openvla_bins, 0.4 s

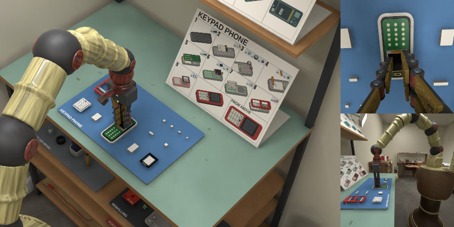R -156 24 1891, -4 64 76, -73 -54 42, 16. Camera 1502, 3 -65 -76

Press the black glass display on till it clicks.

128 118 120 127 128 128 86
